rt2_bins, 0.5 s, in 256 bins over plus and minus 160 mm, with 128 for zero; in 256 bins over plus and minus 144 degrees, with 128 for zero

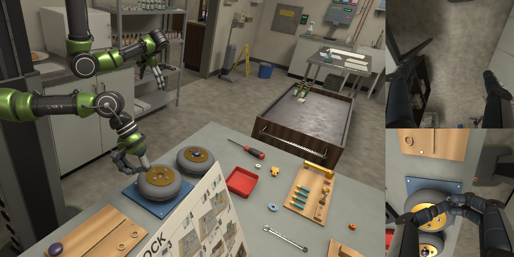R 481 22 107, 0 1 -100, -99 -11 0, 0, tips 0 -8 129, 12 10 131, -12 4 129. L 166 550 193, 4 13 -99, -98 17 -1, 126, tips 0 75 145, 12 -74 147, -12 -74 147. Base. Camera 879 -457 648, -35 79 -50, 88 46 12

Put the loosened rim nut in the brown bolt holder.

0 114 57 91 128 128 105 255 128 128 128 128 128 128 128 128 128 128 128 128 128 128 128 0 128 128 128 128 128 128 128 128 128 128 128 128
